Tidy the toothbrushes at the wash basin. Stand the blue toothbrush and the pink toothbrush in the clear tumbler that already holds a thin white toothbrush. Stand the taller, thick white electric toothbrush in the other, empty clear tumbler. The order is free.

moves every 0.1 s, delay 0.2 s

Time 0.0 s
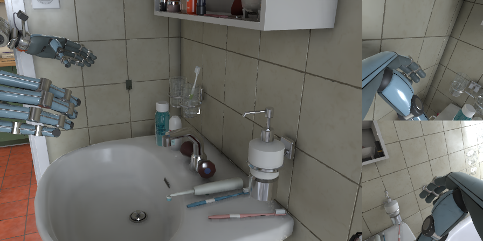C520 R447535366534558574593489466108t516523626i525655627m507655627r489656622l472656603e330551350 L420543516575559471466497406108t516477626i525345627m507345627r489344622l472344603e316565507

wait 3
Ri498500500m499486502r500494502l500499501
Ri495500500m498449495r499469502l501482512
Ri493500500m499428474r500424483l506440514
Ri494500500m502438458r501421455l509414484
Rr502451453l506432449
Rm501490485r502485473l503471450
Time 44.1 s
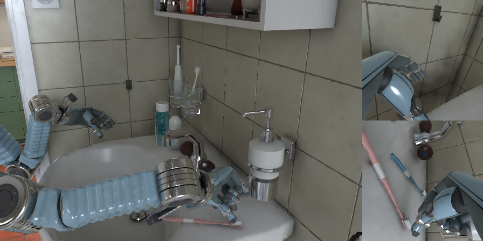C520 R531608402558581490517500599006t517567627i517610627m506570581r491563571l479561562e430583372 L433607526572569490492494400108t516477626i525345627m507345627r489344622l472344603e361637510

hold
Rt499500500m501499500
hold
hold
hold
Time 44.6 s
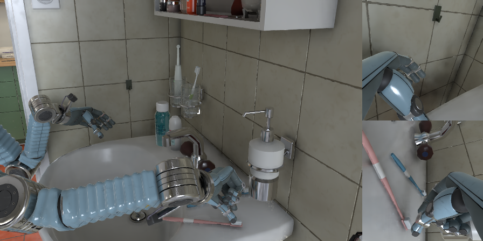C520 R531608402558581490517500599006t517567627i517610627m506569581r491563571l479561562e430583372 L433607526572569490492494400108t516477626i525345627m507345627r489344622l472344603e361637510

hold
hold
hold
hold
hold
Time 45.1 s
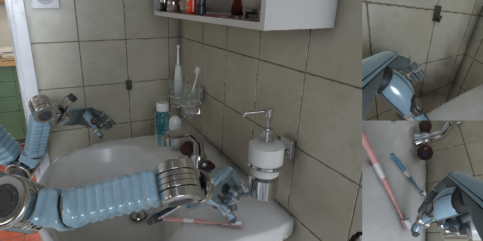C520 R531608403558581490517500599006t517567627i516610627m507569581r491563571l479561562e430583372 L433607526572569490492494400108t516477626i525345627m507345627r489344622l472344603e361637510

Rt500500499
Rm499500500
hold
hold
R500500500
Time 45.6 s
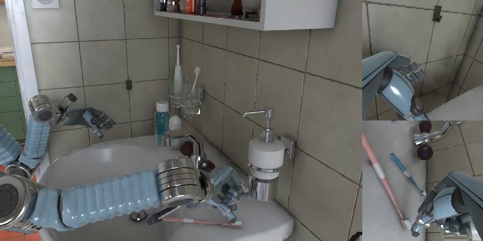C520 R531608402558581490517500599006t517568626i516610627m506570581r491563571l479561562e430583372 L433607526572569490492494400108t516477626i525345627m507345627r489344622l472344603e361637510

R502502500
R503503501t499499500
R503504501m501499500
R502504500
R501505500t499500500
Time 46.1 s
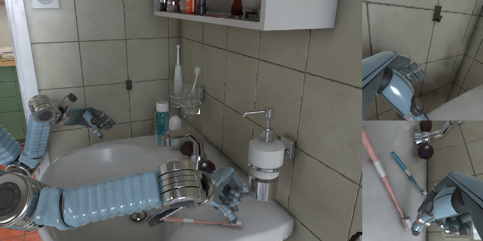C520 R532609403558581490517500599006t517568626i517610627m506570581r491563571l479561562e431582374 L433607526572569490493494400108t516477626i525345627m507345627r489344622l472344603e361637510

R501505501
R500505500
R500505500
R500505500
R500505500
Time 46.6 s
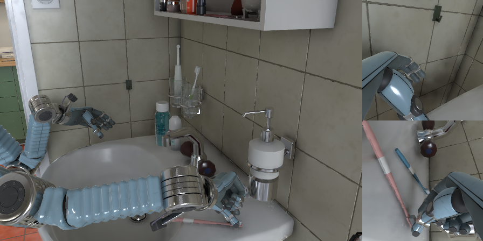C520 R532612403558581490517500599006t517567626i516610627m507569581r491563571l479561562e431583375 L433607526572569490493494400108t516477626i525345627m507345627r489344622l472344603e361637510

R499505500
R499505500
R500505500t500501500
R500504500t500500499m499500500
Rt500499500
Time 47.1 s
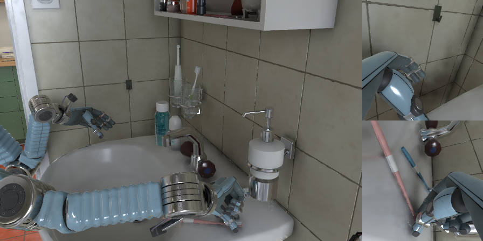C520 R532615403558581490517500599006t517567626i516610627m507569581r491563571l479561562e431584375 L433607526572569490493494400108t516477626i525345627m507345627r489344622l472344603e361637510

R500499500t500499500
Rt500499500
hold
R499500500t499500500
Rm501500500
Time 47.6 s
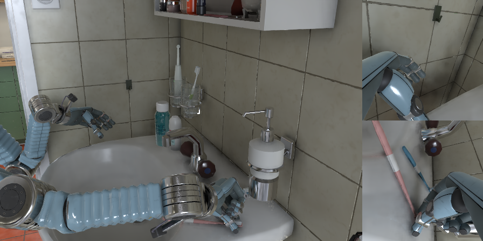C520 R532615403558581490517500599006t518567626i517610627m506569581r491563571l479561562e431584376 L433607526572569490493494400108t516477626i525345627m507345627r489344622l472344603e361637510

hold
Rt499504502i500495500
Rt499505500
Rt499505499i500495500
Ri500495500
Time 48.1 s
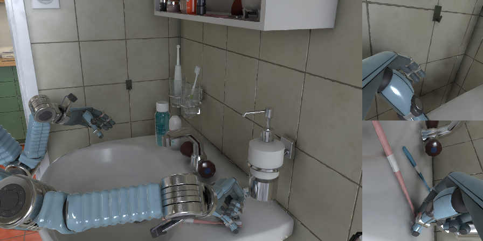C520 R532615403558581490517500599002t517570628i516608627m506569582r491563571l479561562e431584375 L433607526572569490493494400108t516477626i525345627m507345627r489344622l472344603e361637510

hold
Ri500495500
hold
Ri501495500
Rt499496501i501495500
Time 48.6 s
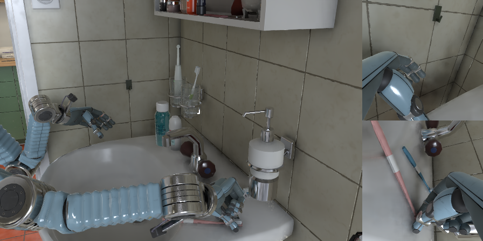C520 R532615403558581490517500599000t517573627i516605627m507569581r491563571l479561562e431584375 L433607526572569490493494400108t516477626i525345627m507345627r489344622l472344603e361637510

Rt498493502i500495500
Ri500495500
Ri500495500
Ri501495500
R500502499t499498500i501494500
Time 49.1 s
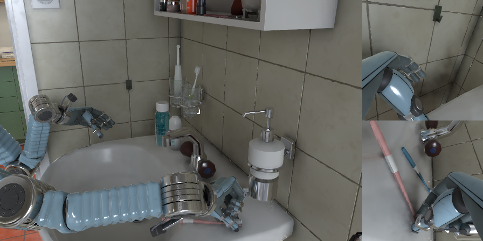C520 R532615403558581490517500599000t517572628i517601628m506568582r491563571l479561562e431584375 L433607526572569490493494400108t516477626i525345627m507345627r489344622l472344603e361637510

Ri500494500
Rt499502498i500497499m501500499r500500499l501500499
Rt500506497i501494497m501499496r500500496l501500497
Rt500508496i502491496l501500496
Ri501492497m500499496r500500496l501500496
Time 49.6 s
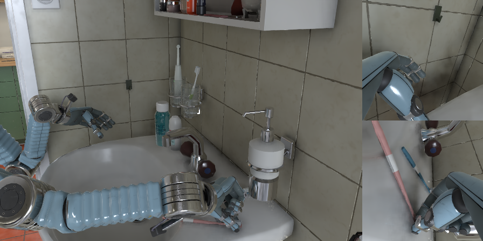C520 R532615403558581490517500599000t517572627i518596628m507568581r491563571l480561562e431584375 L433607526572569490492494400108t516477626i525345627m507345627r489344622l472344603e361637510

Rt500509497i501490498m500499496r500500496l501500497
Rm500499496r500500496l501500497
R500500500m500499496r499500496l500500497
Rm500499496r499500496l500500497
hold
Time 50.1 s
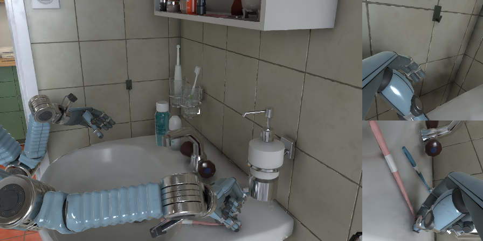C520 R532615403558581490517500599000t516573626i518595627m507568576r491562564l480561556e431584375 L433607526572569490492494400108t516477626i525345627m507345627r489344622l472344603e361637510

Rm500499496r500500497l500501497
hold
Rt501509497m500500496r500501498l500501498
hold
Rm500500496r499502499
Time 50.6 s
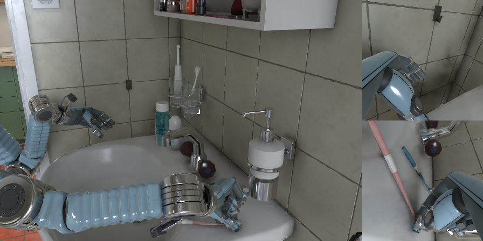C520 R532615403558581490517500599000t516573626i518595627m507568571r491562560l479562552e431584375 L433607526572569490493494400108t516477626i525345627m507345627r489344622l472344603e361637510

hold
hold
R496494499m500500498r500502499
R492486498
R489477496t501507498i501493498m500500498
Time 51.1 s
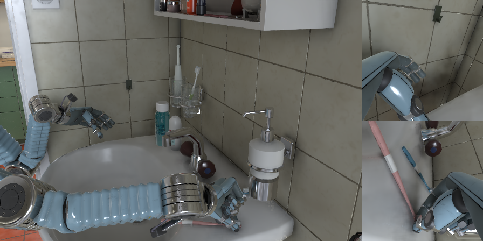C520 R532615403558581490517500599000t516573626i518595627m507569568r490564559l478562551e430585374 L433607526572569491493494400108t516477626i525345627m507345627r489344622l472344603e361637510

R487473496499500499500t501504499i501496499
R486466498499500497500r499500500
R485458500500499496500t501505499i501495499m500499500
R482453503500498494500t500506498i501494498
R480452507500498492500t500507498i501493498
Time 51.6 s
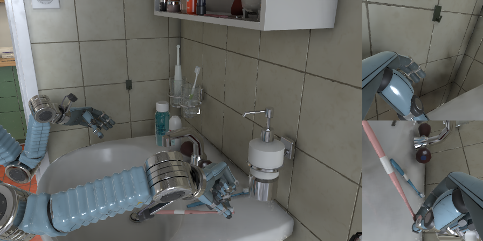C520 R526600401560579489517500598000t517572627i518595628m507569566r490565558l478562551e425584365 L433607526572569490492494400108t516477626i525345627m507345627r489344622l472344603e361637510

R476455513500498490500t500508497i501492497
R471460520500497487500t501509497i502491497m500500499
R468466527500496484500i502490497
R467470531500495482500
R467472533499495482500e486507488
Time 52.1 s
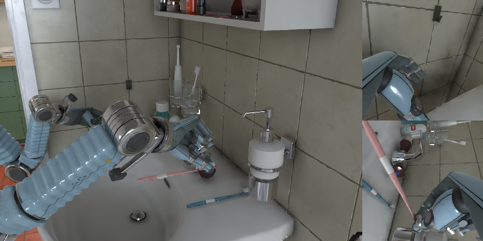C520 R513576408575565491513499599000t517573626i518595627m507569567r490565558l478562551e417584355 L433607526572569490492494400108t516477626i525345627m507345627r489344622l472344603e361637510

R467472533499495482500
R468473533500495482500
R469474534500495482500
R471474536499495482500
R472474538499495481500
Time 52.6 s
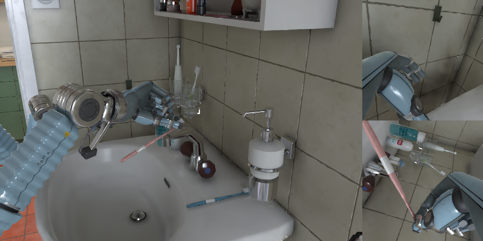C520 R497559426593536497505497600000t517573626i518595627m507569566r490565558l478562551e412587351 L433607526572569490493494400108t516477626i525345627m507345627r489344622l472344603e361637510

R475476540500495481500
R477477540500495481500
R479478542499495481500e518506523
R481478544499496481500
R484480546500496481500
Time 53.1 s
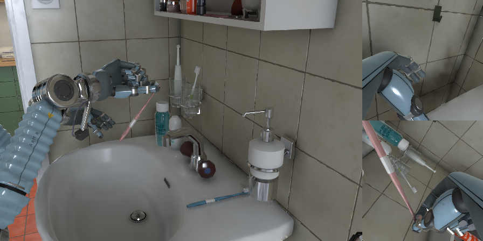C520 R483544448600501504496499600000t517573626i518595627m507569566r490565558l478562551e419589359 L433607526572569491493494400108t516477626i525345627m507345627r489344622l472344603e361637510

R486480546500495481500
R488481547499495481500
R489482548499495481500e518503540
R490483549499495481500e516503540
R492483548499496482500e513498538
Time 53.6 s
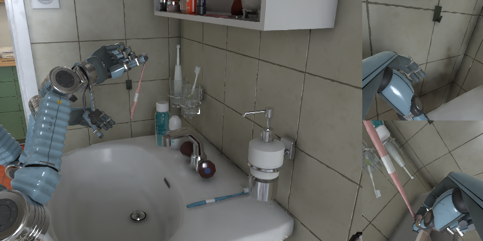C520 R475531474593466512489503599000t517573626i518595627m507569566r490565558l478562551e430591378 L433607526572569491493494400108t516477626i525345627m507345627r489344622l472344603e361637510

R499485547499496482500e511494535
R508487547499495481500e510489530
R521493543499496483500
R529496537499497485500
R527498527499497488500
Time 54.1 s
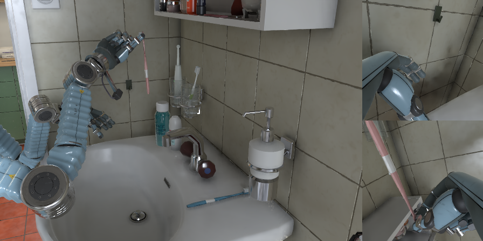C520 R474521501575437519483510598000t517573626i518595627m507569566r490565558l478562551e436587397 L433607526572569491493494400108t516477626i525345627m507345627r489344622l472344603e361637510

R522499517499498492500
R514500508
hold
R502501499500500500500t501508497i501491497
Rt501505498i500494498r500500499
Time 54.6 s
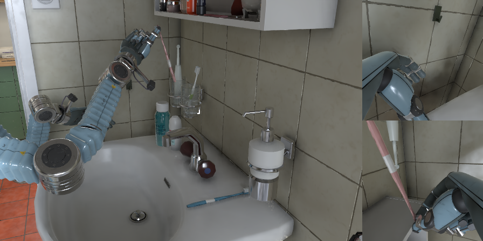C520 R484520512563426523481514597000t517573626i518595627m507569566r490565558l478562551e439579401 L433607526572569491493494400108t516477626i525345627m507345627r489344622l472344603e361637510

Rt501504499i501495499
Rr500500501
Rm500500501r500500501
hold
hold
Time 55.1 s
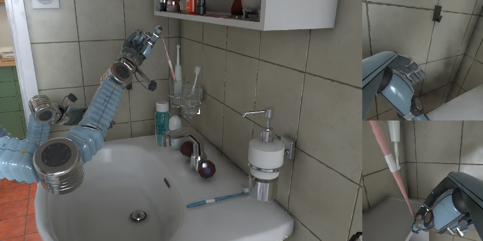C520 R484520512563426523481514597000t517572627i518595628m507569566r490565558l478562551e439579401 L433607526572569490492494400108t516477626i525345627m507345627r489344622l472344603e361637510

hold
hold
hold
hold
hold
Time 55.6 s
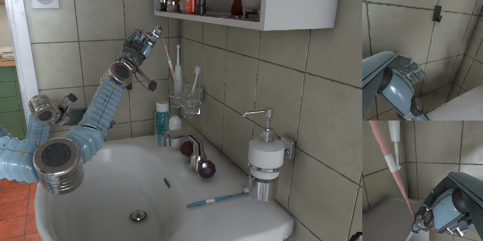C520 R484520512563426522481514597000t517572627i518595628m507569567r490565558l478562551e439579401 L433607526572569490492494400108t516477626i525345627m507345627r489344622l472344603e361637510

hold
R499499500
hold
hold
hold
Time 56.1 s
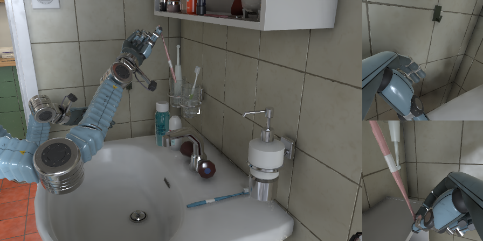C520 R484520512563426522481514597000t517572627i518595628m507569567r490565558l478562551e439579401 L433607526572569490493494400108t516477626i525345627m507345627r489344622l472344603e361637510

hold
hold
hold
hold
hold
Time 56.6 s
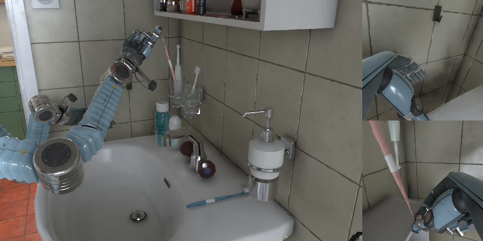C520 R484520512563426522481514597000t517572627i518595628m507569567r490565558l478562551e439579401 L433607526572569490493494400108t516477626i525345627m507345627r489344622l472344603e361637510

hold
hold
hold
hold
hold
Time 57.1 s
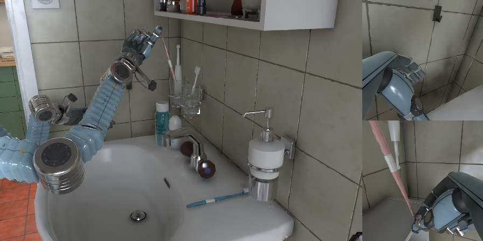C520 R484520512563426522481514597000t517572627i518595628m507569567r490565558l478562551e439579401 L433607526572569490493494400108t516477626i525345627m507345627r489344622l472344603e361637510

hold
hold
hold
hold
hold
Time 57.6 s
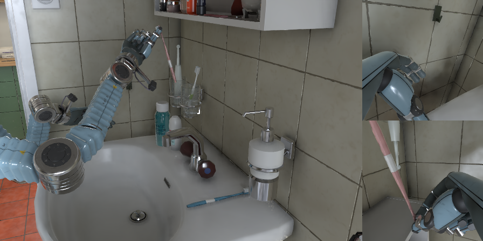C520 R484520512563426522481514597000t517572627i518595628m507569567r490565558l478562551e439579401 L433607526572569490493494400108t516477626i525345627m507345627r489344622l472344603e361637510

hold
hold
hold
hold
hold
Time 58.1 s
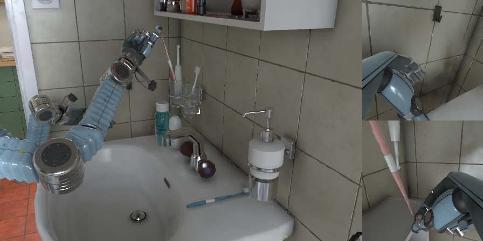C520 R484520512563426522481514597000t517572627i518595628m507569567r490565558l478562551e439579401 L433607526572569490493494400108t516477626i525345627m507345627r489344622l472344603e361637510

hold
hold
hold
hold
hold
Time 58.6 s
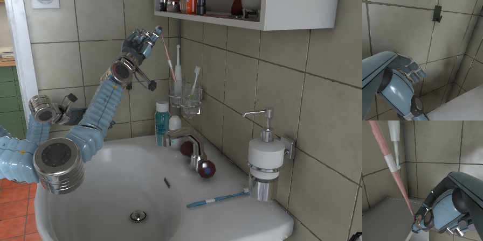C520 R484520512563426522481514597000t517572627i518595628m507569567r490565558l478562551e439579401 L433607526572569490493494400108t516477626i525345627m507345627r489344622l472344603e361637510

hold
hold
hold
hold
hold
